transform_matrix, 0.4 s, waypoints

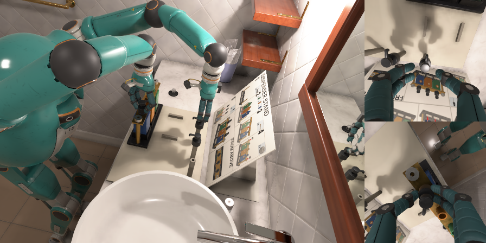R 388 51 159, 0 0 -100, -86 51 0, 22, tips 0 -20 145, 12 19 147, -12 20 146. L 602 84 161, 0 0 -100, -10 100 0, 42, tips 0 30 146, 12 -29 147, -12 -29 146. Base. Camera 583 -647 773, -5 73 -68, 98 18 12
right matrix: -0.509 -0.861 0.004 0.388 -0.861 0.509 -0.001 0.051 -0.001 -0.004 -1.000 0.159; gripper: 0.022; thumb: 0.000 -0.020 0.145; index: 0.012 0.019 0.147; middle: -0.012 0.020 0.146
left matrix: -0.995 -0.097 0.004 0.602 -0.097 0.995 -0.002 0.084 -0.003 -0.002 -1.000 0.161; gripper: 0.042; thumb: 0.000 0.030 0.146; index: 0.012 -0.029 0.147; middle: -0.012 -0.029 0.146
base: 0.000 0.000 0.000

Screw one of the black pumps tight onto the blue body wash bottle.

right matrix: -0.922 -0.387 0.003 0.387 -0.387 0.922 -0.003 0.050 -0.002 -0.004 -1.000 0.160; gripper: 0.009; thumb: 0.000 -0.019 0.145; index: 0.012 0.018 0.146; middle: -0.012 0.018 0.146
left matrix: -0.995 -0.097 0.006 0.602 -0.097 0.995 -0.002 0.084 -0.006 -0.003 -1.000 0.161; index: 0.012 -0.030 0.147; middle: -0.012 -0.030 0.146
